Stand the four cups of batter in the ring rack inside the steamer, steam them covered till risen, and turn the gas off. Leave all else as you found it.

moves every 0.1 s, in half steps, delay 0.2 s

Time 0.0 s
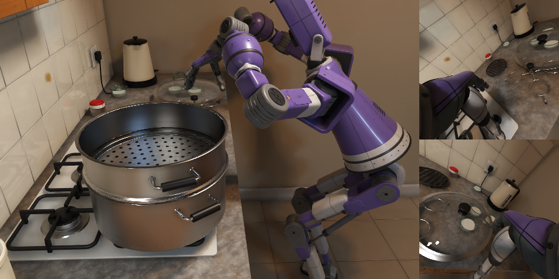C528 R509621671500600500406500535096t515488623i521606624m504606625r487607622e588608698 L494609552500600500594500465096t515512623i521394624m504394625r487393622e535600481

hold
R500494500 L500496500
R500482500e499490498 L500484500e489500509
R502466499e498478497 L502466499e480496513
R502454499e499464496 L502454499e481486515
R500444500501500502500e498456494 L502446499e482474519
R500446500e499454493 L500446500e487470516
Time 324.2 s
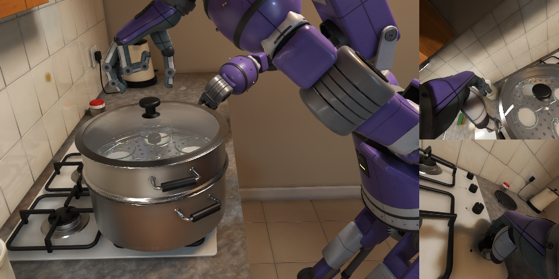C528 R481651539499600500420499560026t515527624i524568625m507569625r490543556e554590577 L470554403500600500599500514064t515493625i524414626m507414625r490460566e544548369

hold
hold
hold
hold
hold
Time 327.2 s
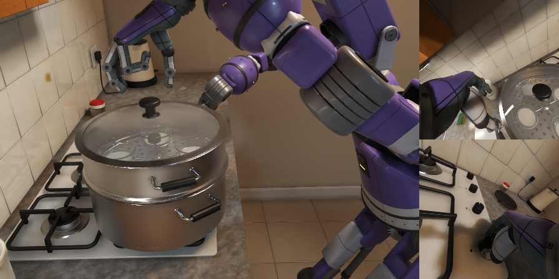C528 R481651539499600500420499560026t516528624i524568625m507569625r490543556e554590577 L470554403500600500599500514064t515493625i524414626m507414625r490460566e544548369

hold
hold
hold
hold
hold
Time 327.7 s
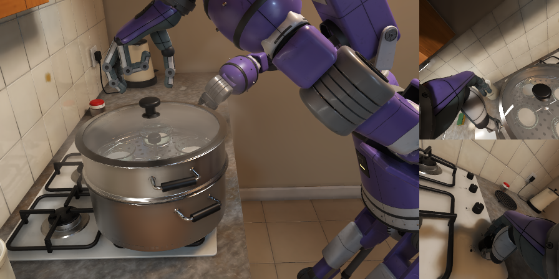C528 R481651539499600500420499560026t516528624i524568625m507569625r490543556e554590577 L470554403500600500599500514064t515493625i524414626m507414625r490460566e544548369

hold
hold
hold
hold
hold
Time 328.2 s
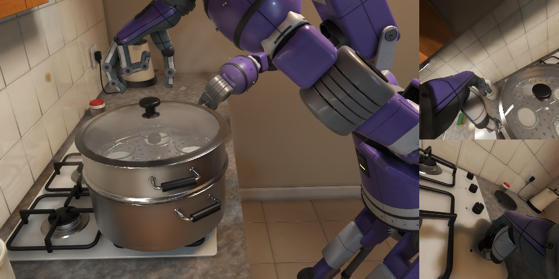C528 R481651539499600500420499560026t516528624i524568625m507569625r490543556e554590577 L470554403500600500599500514064t515493625i524414626m507414625r490460566e544548369

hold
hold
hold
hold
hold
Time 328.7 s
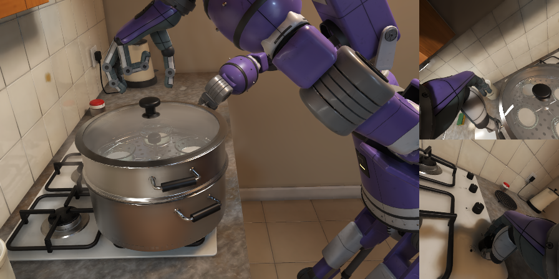C528 R481651539499600500420499560026t516528624i524568625m507569625r490543556e554590577 L470554403500600500599500514064t515493625i524414626m507414625r490460566e544548369

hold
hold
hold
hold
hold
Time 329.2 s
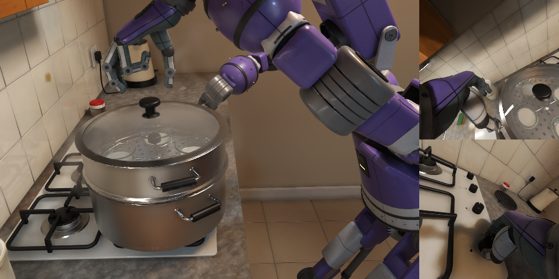C528 R481651539499600500420499560026t516528624i524568625m507569625r490543556e554590577 L470554403500600500599500514064t515493625i524414626m507414625r490460566e544548369

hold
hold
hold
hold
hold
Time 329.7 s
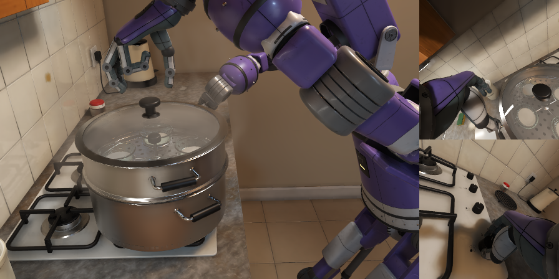C528 R481651539499600500420499560026t516528624i524568625m507569625r490543556e554590577 L470554403500600500599500514064t515493625i524414626m507414625r490460566e544548369

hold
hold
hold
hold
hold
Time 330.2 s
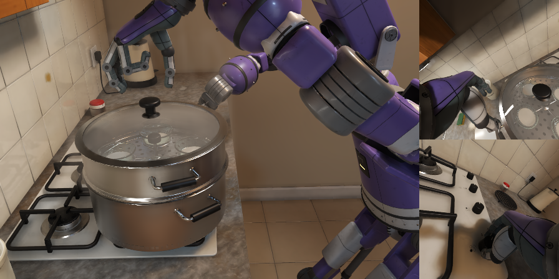C528 R481651539499600500420499560026t516528624i524568625m507569625r490543556e554590577 L470554403500600500599500514064t515493625i524414626m507414625r490460566e544548369

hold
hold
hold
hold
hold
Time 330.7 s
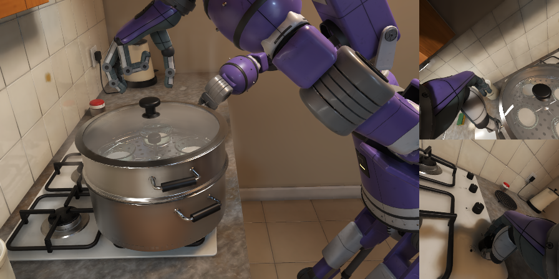C528 R481651539499600500420499560026t516528624i524568625m507569625r490543556e554590577 L470554403500600500599500514064t515493625i524414626m507414625r490460566e544548369

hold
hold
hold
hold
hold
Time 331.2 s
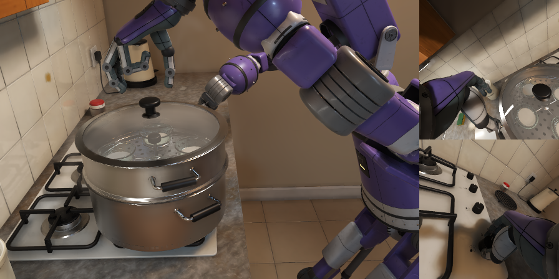C528 R481651539499600500420499560026t516528624i524568625m507569625r490543556e554590577 L470554403500600500599500514064t515493625i524414626m507414625r490460566e544548369

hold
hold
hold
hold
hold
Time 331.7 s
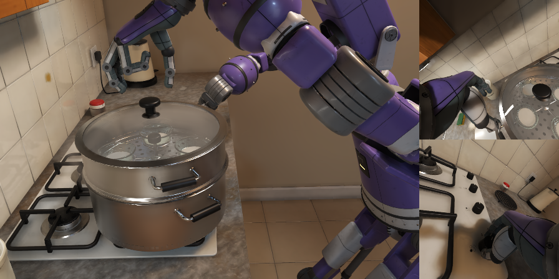C528 R481651539499600500420499560026t516528624i524568625m507569625r490543556e554590577 L470554403500600500599500514064t515493625i524414626m507414625r490460566e544548369

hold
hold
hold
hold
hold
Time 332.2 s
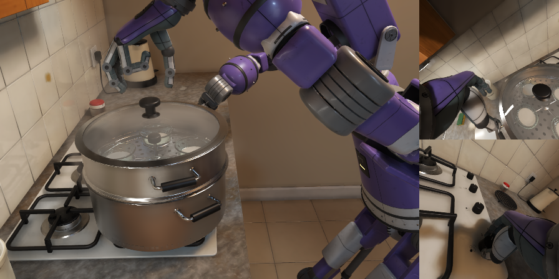C528 R481651539499600500420499560026t516528624i524568625m507569625r490543556e554590577 L470554403500600500599500514064t515493625i524414626m507414625r490460566e544548369

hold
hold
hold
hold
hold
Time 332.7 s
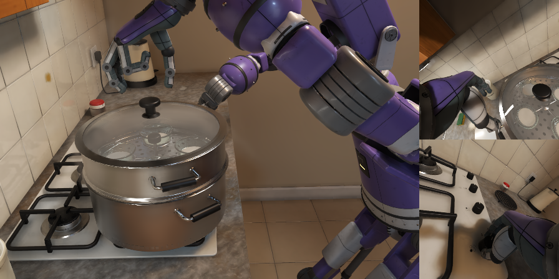C528 R481651539499600500420499560026t516528624i524568625m507569625r490543556e554590577 L470554403500600500599500514064t515493625i524414626m507414625r490460566e544548369

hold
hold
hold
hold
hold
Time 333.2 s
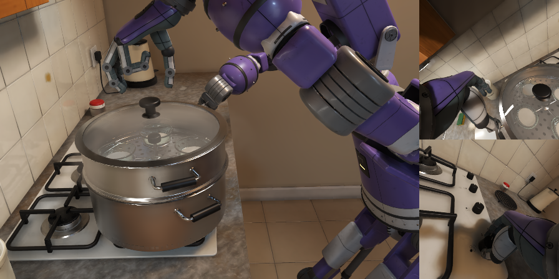C528 R481651539499600500420499560026t516528624i524568625m507569625r490543556e554590577 L470554403500600500599500514064t515493625i524414626m507414625r490460566e544548369

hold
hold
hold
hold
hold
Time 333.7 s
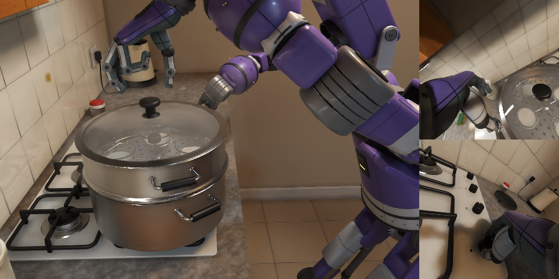C528 R481651539499600500420499560026t516528624i524568625m507569625r490543556e554590577 L470554403500600500599500514064t515493625i524414626m507414625r490460566e544548369

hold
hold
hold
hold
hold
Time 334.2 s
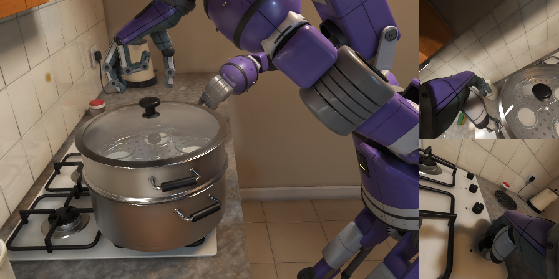C528 R481651539499600500420499560026t516528624i524568625m507569625r490543556e554590577 L470554403500600500599500514064t515493625i524414626m507414625r490460566e544548369

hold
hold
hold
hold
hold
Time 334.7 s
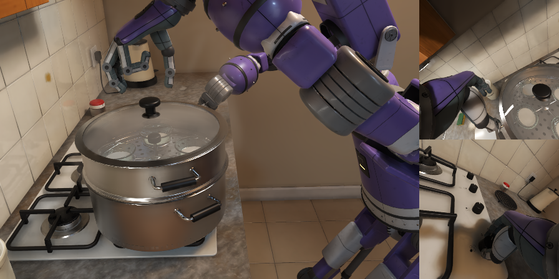C528 R481651539499600500420499560026t516528624i524568625m507569625r490543556e554590577 L470554403500600500599500514064t515493625i524414626m507414625r490460566e544548369

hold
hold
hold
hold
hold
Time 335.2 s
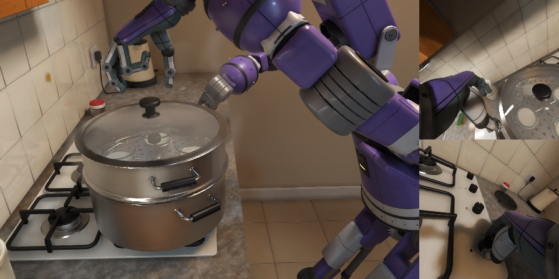C528 R481651539499600500420499560026t516528624i524568625m507569625r490543556e554590577 L470554403500600500599500514064t515493625i524414626m507414625r490460566e544548369

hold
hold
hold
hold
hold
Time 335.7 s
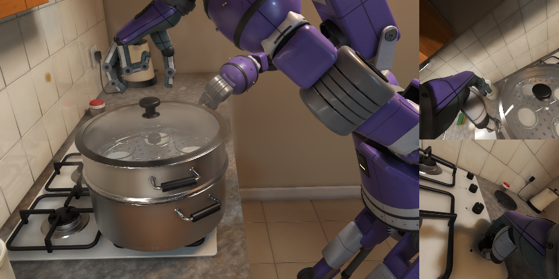C528 R481651539499600500420499560026t516528624i524568625m507569625r490543556e554590577 L470554403500600500599500514064t515493625i524414626m507414625r490460566e544548369

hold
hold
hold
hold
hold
